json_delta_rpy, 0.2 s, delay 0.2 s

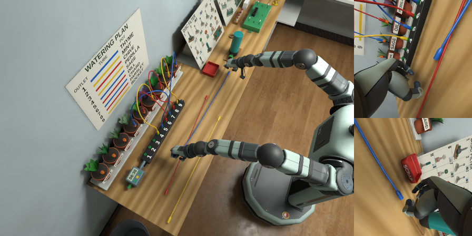R 663 -338 44, 0 -33 -94, 100 0 0, 11, tips 14 23 91, 14 56 91, 5 36 62, -9 34 55. L 696 343 45, 5 34 -94, -99 12 -1, 11, tips 14 -23 90, 15 -56 92, 6 -36 62, -8 -34 55. Base. Camera 516 670 1151, 23 -42 -88, -89 -46 -1

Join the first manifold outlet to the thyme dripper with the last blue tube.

{"right": {"position": {"x": -0.1, "y": 0.4, "z": 0.0}}, "left": {"grip": 0.15}}
